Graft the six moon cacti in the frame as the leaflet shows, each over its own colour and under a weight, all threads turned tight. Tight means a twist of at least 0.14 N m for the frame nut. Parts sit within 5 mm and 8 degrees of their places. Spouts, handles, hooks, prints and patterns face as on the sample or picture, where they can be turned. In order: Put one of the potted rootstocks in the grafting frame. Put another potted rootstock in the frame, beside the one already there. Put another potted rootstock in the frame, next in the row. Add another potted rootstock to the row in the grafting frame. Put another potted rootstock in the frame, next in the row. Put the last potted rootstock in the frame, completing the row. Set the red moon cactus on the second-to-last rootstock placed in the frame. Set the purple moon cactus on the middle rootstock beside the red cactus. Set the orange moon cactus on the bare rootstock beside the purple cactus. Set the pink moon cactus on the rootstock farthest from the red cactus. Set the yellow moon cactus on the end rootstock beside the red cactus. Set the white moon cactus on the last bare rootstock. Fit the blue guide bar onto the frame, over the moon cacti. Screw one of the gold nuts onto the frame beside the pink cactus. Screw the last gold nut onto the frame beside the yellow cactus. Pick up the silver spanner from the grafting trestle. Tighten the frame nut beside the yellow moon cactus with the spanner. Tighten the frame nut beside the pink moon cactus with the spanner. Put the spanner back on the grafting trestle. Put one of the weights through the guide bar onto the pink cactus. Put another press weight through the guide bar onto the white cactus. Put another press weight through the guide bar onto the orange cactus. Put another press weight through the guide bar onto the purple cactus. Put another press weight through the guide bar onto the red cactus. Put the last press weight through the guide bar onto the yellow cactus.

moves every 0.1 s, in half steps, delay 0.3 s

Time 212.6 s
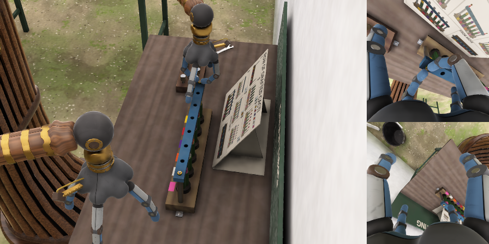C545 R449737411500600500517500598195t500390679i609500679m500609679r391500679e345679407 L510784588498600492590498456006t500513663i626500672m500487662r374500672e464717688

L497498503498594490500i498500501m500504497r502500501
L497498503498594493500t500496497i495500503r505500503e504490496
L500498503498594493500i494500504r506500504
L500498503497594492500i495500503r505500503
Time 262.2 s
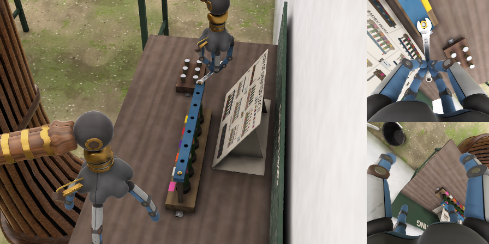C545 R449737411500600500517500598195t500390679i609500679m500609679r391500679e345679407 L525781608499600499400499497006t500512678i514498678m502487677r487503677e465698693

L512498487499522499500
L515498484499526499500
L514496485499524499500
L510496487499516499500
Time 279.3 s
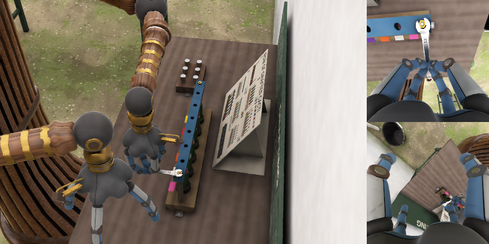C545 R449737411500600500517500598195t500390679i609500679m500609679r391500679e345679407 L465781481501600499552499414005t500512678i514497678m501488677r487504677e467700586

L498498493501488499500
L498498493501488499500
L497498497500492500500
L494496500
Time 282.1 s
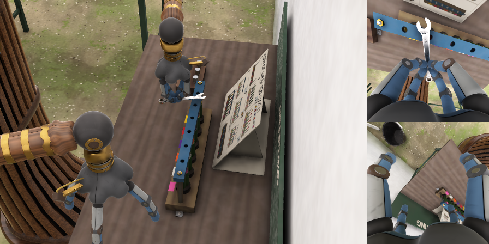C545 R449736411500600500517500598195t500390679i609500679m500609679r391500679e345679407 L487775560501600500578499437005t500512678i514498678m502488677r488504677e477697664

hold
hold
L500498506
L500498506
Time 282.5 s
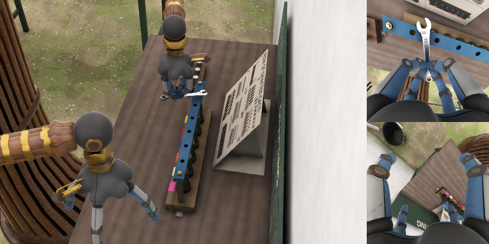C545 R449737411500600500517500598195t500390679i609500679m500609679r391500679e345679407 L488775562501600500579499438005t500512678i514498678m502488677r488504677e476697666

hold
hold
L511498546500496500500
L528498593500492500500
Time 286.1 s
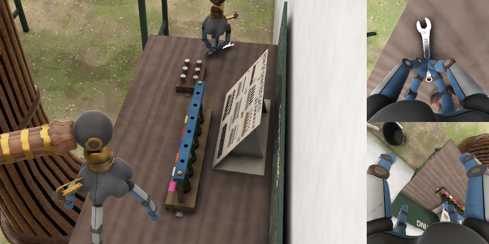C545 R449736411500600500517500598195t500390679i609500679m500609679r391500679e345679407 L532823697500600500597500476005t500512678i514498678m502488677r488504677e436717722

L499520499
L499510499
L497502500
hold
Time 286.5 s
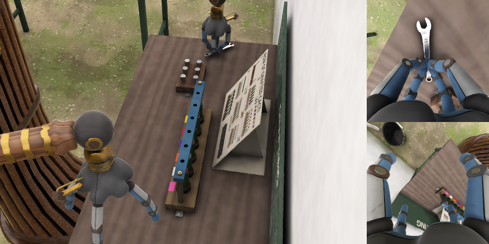C545 R449736411500600500517500598195t500390679i609500679m500609679r391500679e345679407 L532825697500600500597500476005t500512678i514498678m502488677r488504677e436718721

hold
hold
hold
L497500497
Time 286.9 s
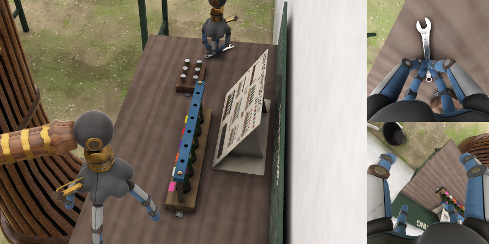C545 R449736411500600500517500598195t500390679i609500679m500609679r391500679e345679407 L532827697500600500597500476005t500512678i514497678m502488677r488503677e436719721

hold
hold
hold
Lt500490493i483503489m498515490r516496490
Lt500500497i495503495m498503495r504496495
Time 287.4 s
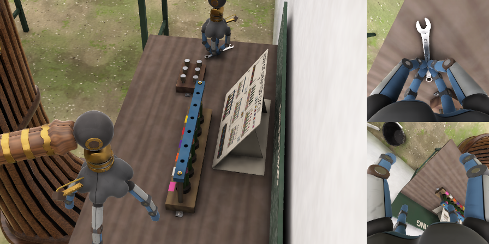C545 R449736411500600500517500598195t500390679i609500679m500609679r391500679e345679407 L532827697500600500597500476005t500512678i514497678m502488677r487503677e436719721

Lt500511501i509503500m498490501r490497501
Lt500515502i514503502m498485502r485497502
Lt500516503i516503503m499484504r484496503
Lt500507501i510501502m500491502r491499502
Li503500500
Lt500499500m500501500r500501500
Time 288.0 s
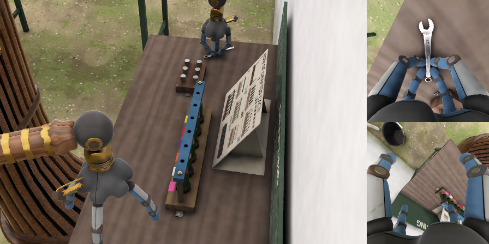C545 R449736411500600500517500598195t500390679i609500679m500609679r391500679e345679407 L532827697500600500597500476027t500524678i523500678m500477678r477501678e437719721

Lm500501500r501500500
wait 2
L494486492500504500500m500499500r499500500
L487470482500510500500r499500500
L479458467500520500500
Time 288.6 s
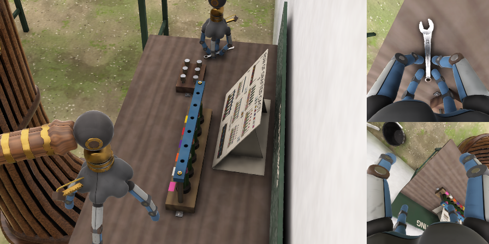C545 R449736411500600500517500598195t500390679i609500679m500609679r391500679e345679407 L532827697500600500597500476036t500528679i529500679m500472679r472500679e437719721

L472452451500528500500
L467452441500532500500e497480509
L464454439499534501500
L463456440499534501500
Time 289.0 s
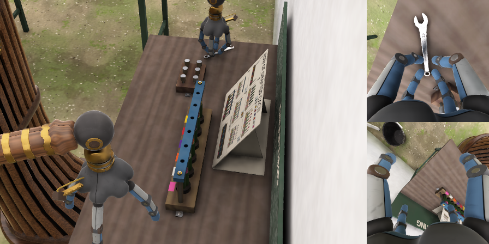C545 R449736411500600500517500598195t500390679i609500679m500609679r391500679e345679407 L529822692500600500595500468037t500528679i529500679m500472679r472500679e435716723

L466458440499532501500
L466462440499532501500
L464466439499534501500
L465476441499534501500
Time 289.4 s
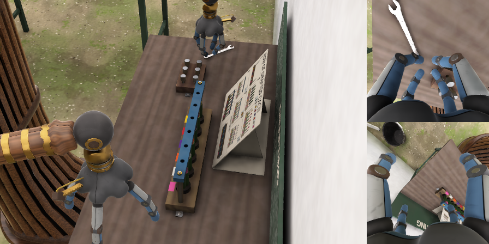C545 R449737411500600500517500598195t500390679i609500679m500609679r391500679e345679407 L521810677501600501582500443037t500528679i529500679m500471679r471500679e433708726

L469486446499530501500
L476496458499522501500
L484502474499516501500
L490502488
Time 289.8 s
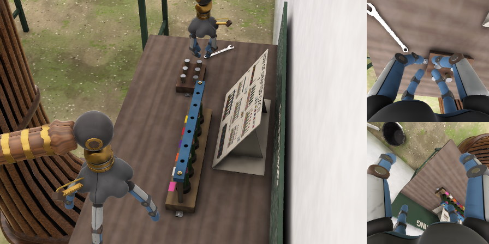C545 R449737411500600500517500598195t500390679i609500679m500609679r391500679e345679407 L514804664500600500565500424037t500528679i529500679m500471679r471500679e435704726

hold
hold
L499500501500500500500
L499504501
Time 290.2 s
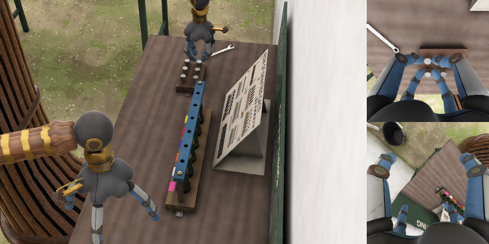C545 R449737411500600500517500598195t500390679i609500679m500609679r391500679e345679407 L511804659500600500557500418037t500528679i529500679m500471679r471500679e436704725

L500520503
L500538503
L500544503
L499540501
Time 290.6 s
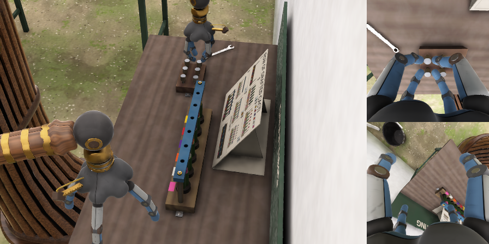C545 R449736411500600500517500598195t500390679i609500679m500609679r391500679e345679407 L511805659500600500557500418037t500528679i529500679m500471679r471500679e436705725

L499522501e501524493
Le501514496
hold
Lt500497500i498500500m500503500r503500500
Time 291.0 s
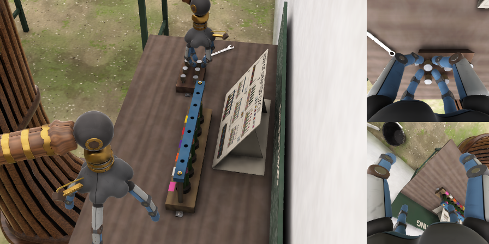C545 R449737411500600500517500598195t500390679i609500679m500609679r391500679e345679407 L512814659499600500557500418037t500528679i529500679m500471679r471500679e437709724

Lt500495500i496500500m500506500r505500500
L499500501t500495500i496500500r506500500
Lt500495500i495500500m500506500r506500500
Lt500495500i495500500m500506500r506500500
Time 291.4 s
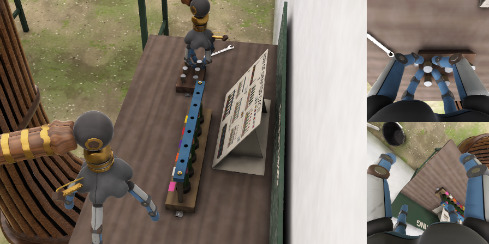C545 R449736411500600500517500598195t500390679i609500679m500609679r391500679e345679407 L511814659500600500557500418036t500527679i528500679m500472679r472500679e436711724

Lt500495500i495500500m500506500r506500500
Lt500495500i495500500m500506499r506500499
Lt500500499i495500500m500501499r501500499
Lt500497498i498500498m500505497r505500497
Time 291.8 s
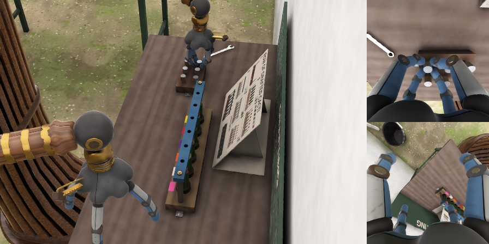C545 R449737411500600500517500598195t500390679i609500679m500609679r391500679e345679407 L511815659500600500557500418023t500521679i523500679m500479680r479500679e436711724

Lt500493496i494500496m500510495r509500495
Lt500491495i490499494m500514493r513500493
Lt500493497i492499496m499511495r511500495
Lr510500496
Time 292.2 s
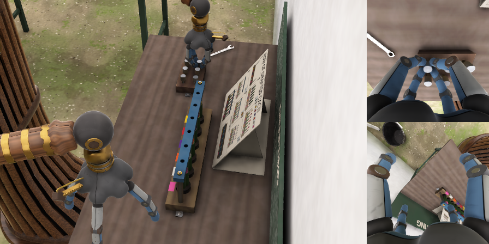C545 R449737411500600500517500598195t500390679i609500679m500609679r391500679e345679407 L511815659500600500557500418021t500520679i520500680m500480680r480500680e436711724

Li492500496
hold
hold
hold
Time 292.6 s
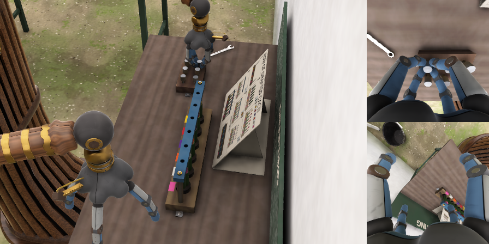C545 R449737411500600500517500598195t500390679i609500679m500609679r391500679e345679407 L511815659500600500557500418019t500519679i520500678m500481680r481500679e436711724

hold
L499498501
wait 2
L499478501
L499456499
L497428489
L495410473t500492496m499512494r511501494
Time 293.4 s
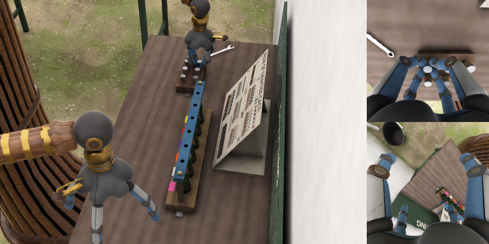C545 R449737411500600500517500598195t500390679i609500679m500609679r391500679e345679407 L511814659500600500557500418019t500519679i520500678m500481680r481500680e436711724

L493414446i490500496m499513494r512501494
L488432420t500491496i489500495m499514493r513500493
L488444406t500491495i489500494
L489448404r514500493e551484455
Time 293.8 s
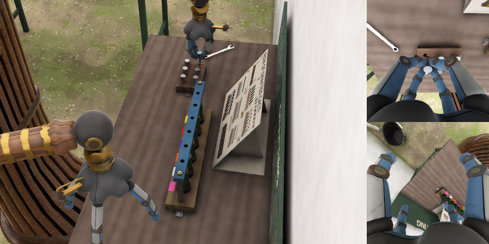C545 R449736411500600500517500598195t500390679i609500679m500609679r391500679e345679407 L511798655500600500557500418019t500519679i520500678m500481680r481500680e437703725

L486450404e551492449
L486452404e552488445
L486452404
L486452404
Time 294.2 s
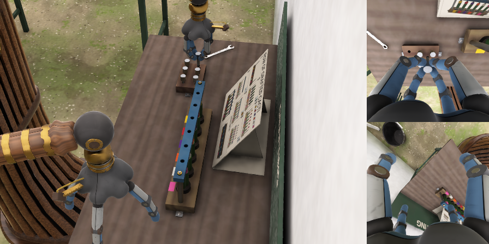C545 R449737411500600500517500598195t500390679i609500679m500609679r391500679e345679407 L509786634500600501557500418018t500519679i519500678m500481680r481500680e446697718

L486448404
L488450406
L486456404
L486464401
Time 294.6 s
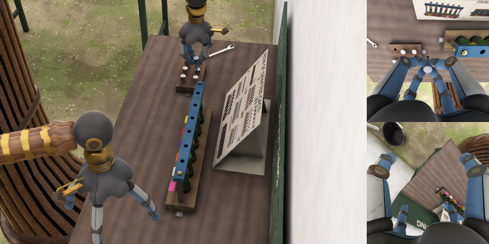C545 R449737411500600500517500598195t500390679i609500679m500609679r391500679e345679407 L506775613500600501557501418018t500519679i519500678m500481680r481500680e457692706

L486476399
L486486396
L486494393e540512403
L486498393
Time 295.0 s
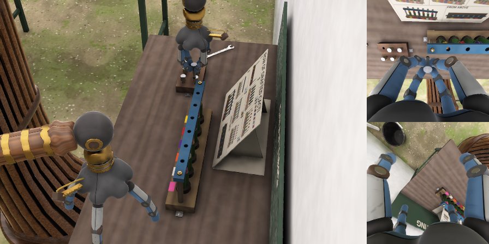C545 R449737411500600500517500598195t500390679i609500679m500609679r391500679e345679407 L504767590500600501557501418018t500519679i519500678m500481680r482500680e467688690

L486498396
L485496397
L483496396
L485498394
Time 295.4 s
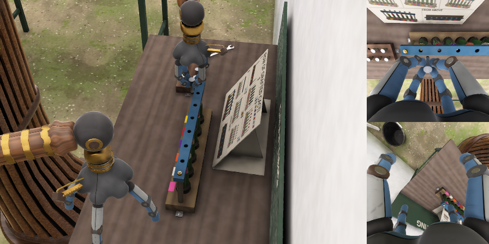C545 R449737411500600500517500598195t500390679i609500679m500609679r391500679e345679407 L501766566499600501557501418018t500519679i519500678m500481680r482500680e475688670

L485498394
L485496394
L485496394
L486496396
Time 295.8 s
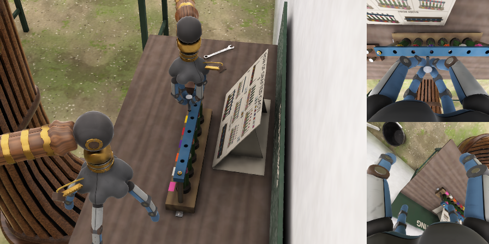C545 R449737411500600500517500598195t500390679i609500679m500609679r391500679e345679407 L498766542499600501557501418018t500519679i519500678m500481680r482500680e480688647

L486496396
L486496396
L486498396
L486502401
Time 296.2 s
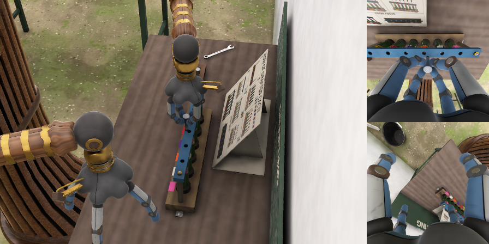C545 R449737411500600500517500598195t500390679i609500679m500609679r391500679e345679407 L496765518499600501557501418018t500519679i519500678m500481680r482500680e479688624

L488506425
L493508452
L498504482
L499500499
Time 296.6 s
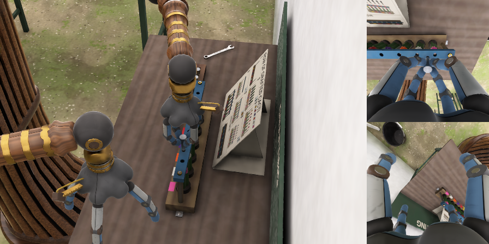C545 R449737411500600500517500598195t500390679i609500679m500609679r391500679e345679407 L493766495499600501557502418018t500519679i519500678m500481680r481500680e474689600

Lm498515492r514501492
hold
hold
hold
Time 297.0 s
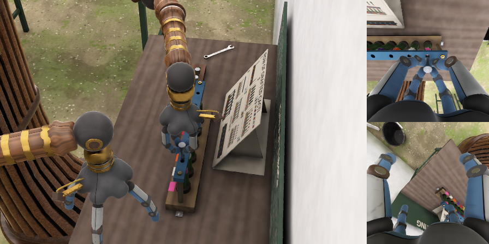C545 R449737411500600500517500598195t500390679i609500679m500609679r391500679e345679407 L493767491499600500557501418018t500519679i519500678m500481680r481500680e471690593

L497510503
L499522504
L499534504
L499538504
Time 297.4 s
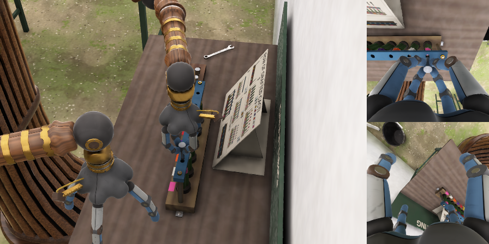C545 R449737411500600500517500598195t500390679i609500679m500609679r391500679e345679407 L493767491500600500557500418018t500519679i519500678m500481680r482500679e471690593

L497538503
L497534503
L497518503
L497504503
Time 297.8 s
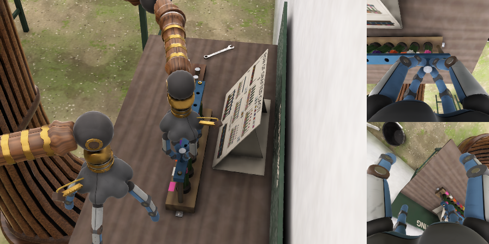C545 R449737411500600500517500598195t500390679i609500679m500609679r391500679e345679407 L493776491499600500557501418018t500519679i519500678m500481680r481500679e471693593

hold
hold
Lt500495498i495500498m499507497r507500497
Lt500501500i499500500m500501500r501500500
Li501500500m500499500r499500500
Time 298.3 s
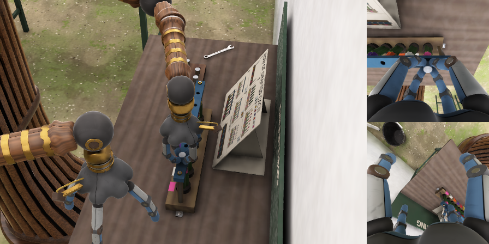C545 R449737411500600500517500598195t500390679i609500679m500609679r391500679e345679407 L492779491500600500557500418018t500519679i519501678m500481680r481500679e471696593

Lt500501500i502500500m500498500r499500500
Lt500502499i502500499m500498499r498500499
Lt500503499i503500499m500497499r497500499
Lt500507499i507500500m500493499r492500499
Lt500505500i506500501r494500500
Li503499501m500496500
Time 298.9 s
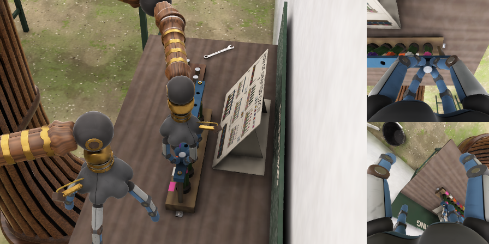C545 R449737411500600500517500598195t500390679i609500679m500609679r391500679e345679407 L493779491500600500557500418023t500522679i522501678m500479680r479500679e471696593

hold
hold
hold
hold
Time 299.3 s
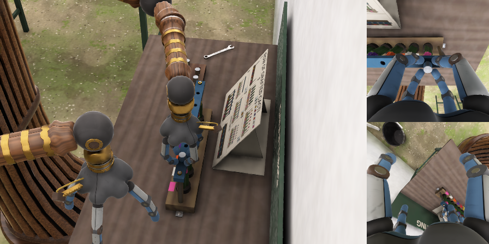C545 R449737411500600500517500598195t500390679i609500679m500609679r391500679e345679407 L493779491500600500557500418035t500527679i527500679m500473679r473500679e471696593

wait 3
L499478507t500501500i501500500m500499500r499500500
L498458514e503490508
L498452537
L499460562
L501480589
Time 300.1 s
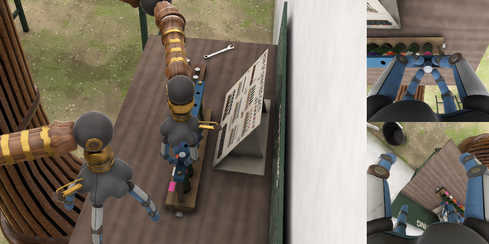C545 R449737411500600500517500598195t500390679i609500679m500609679r391500679e345679407 L493778491500600500557500418035t500527679i527500679m500473679r473500679e471695593

L500500608
L499512615
L499516615
L497516613
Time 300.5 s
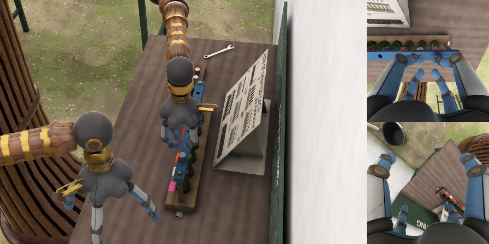C545 R449737411500600500517500598195t500390679i609500679m500609679r391500679e345679407 L493770506501600500557500418037t500528679i528500679m500472679r472500679e478692613

L497514613
L497516616
L499516617
L500516616e488512599
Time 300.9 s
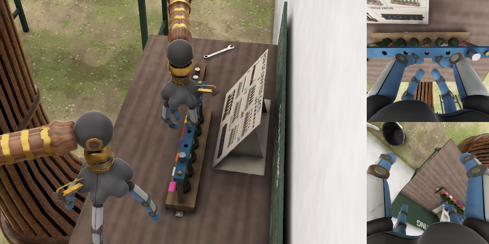C545 R449737411500600500517500598195t500390679i609500679m500609679r391500679e345679407 L493774531501600499557499418037t500528679i528500679m500472679r472500679e480692638

L500516613e483514599
L497516613e478508595
L499516612e473508595
L500518613
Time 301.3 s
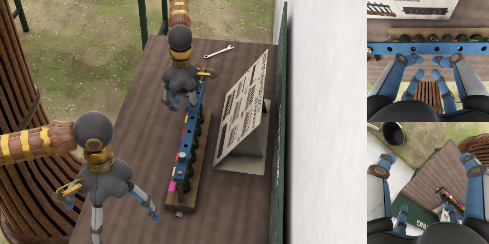C545 R449737411500600500517500598195t500390679i609500679m500609679r391500679e345679407 L493777553500600499557499418037t500528679i528500679m500472679r472500679e478693656

L500520613
L499522612
L500526610
L499532609
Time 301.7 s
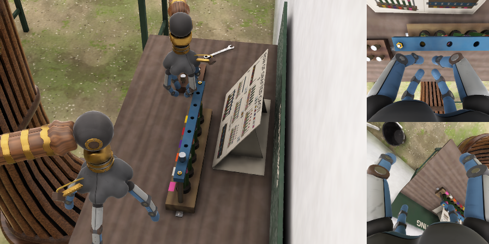C545 R449736411500600500517500598195t500390679i609500679m500609679r391500679e345679407 L493781577500600500557500418037t500528679i528500679m500472679r472500679e472695679

L498540606
L500544605
L501546603
L498548600
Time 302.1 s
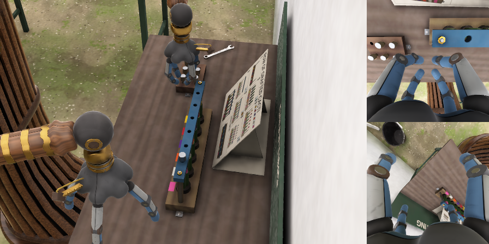C545 R449737411500600500517500598195t500390679i609500679m500609679r391500679e345679407 L493787601500600500557500418037t500528679i528500679m500472679r472500679e461696699

L498548595e448522552
L499540574
L498532548
L498516523
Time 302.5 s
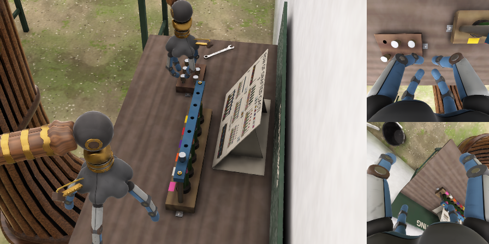C545 R449737411500600500517500598195t500390679i609500679m500609679r391500679e345679407 L493797623500600500557500418037t500528679i528500679m500472679r472500679e449699714

L497504506
L499498499
hold
hold
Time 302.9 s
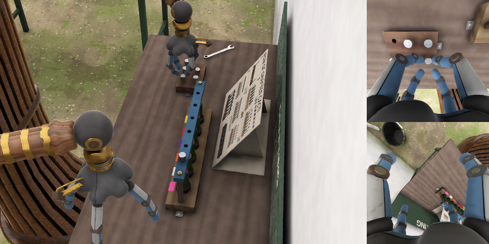C545 R449736411500600500517500598195t500390679i609500679m500609679r391500679e345679407 L493804635500600500557500418037t500528679i528500679m500472679r472500679e442702720

hold
L499520501
L499540501
L499546501
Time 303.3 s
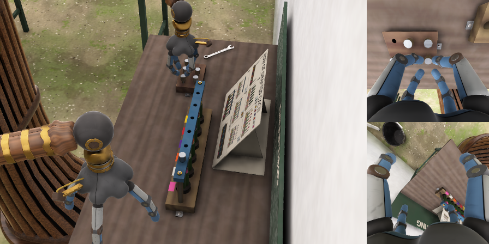C545 R449737411500600500517500598195t500390679i609500679m500609679r391500679e345679407 L493804635500600500557500418037t500528679i528500679m500472679r472500679e442702720

L500540503
L499524501
hold
L497498503
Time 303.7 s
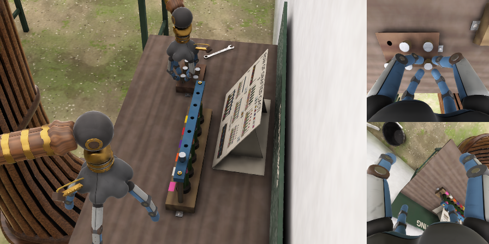C545 R449737411500600500517500598195t500390679i609500679m500609679r391500679e345679407 L493813635499600500557500418037t500528679i528500679m500472679r472500679e443707719

Lt500497500i497500500m500503500r503500500
Lt500495500i495500500m500505500r505500500
Lt500495500i495500500m500505500r505500500
Lt500495500i495500500m500505500r506500500
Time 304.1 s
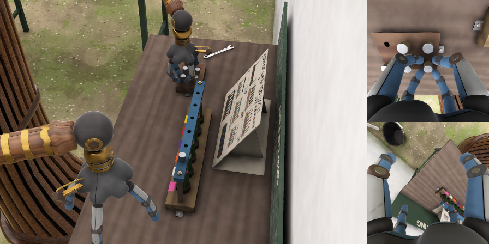C545 R449737411500600500517500598195t500390679i609500679m500609679r391500679e345679407 L493814635500600500557500418037t500528679i528500679m500472679r472500679e443708719

Lt500495500i495500500m500505500r506500500
Lt500495500i495500500m500505500r506500500
Lt500495500i494500500m500506500r506500500
Lt500499499i498500499m500502499r503500498
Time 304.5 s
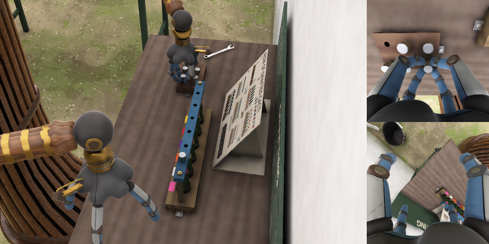C545 R449737411500600500517500598195t500390679i609500679m500609679r391500679e345679407 L493814635500600500557500418025t500522679i522500679m500478679r478500679e443708719

Lt500496497i493500496m500507496r508500495
Lt500493495i489500493m500511493r512500492
Lt500491495i487500493m500512493r514500493
Lt500492496
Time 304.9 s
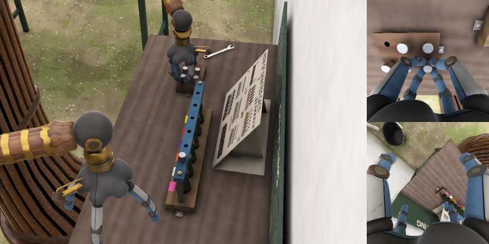C545 R449737411500600500517500598195t500390679i609500679m500609679r391500679e345679407 L493814635500600500557500418021t500520680i520500680m500480680r480500680e443707719

hold
Lr513500493
L499498501
hold
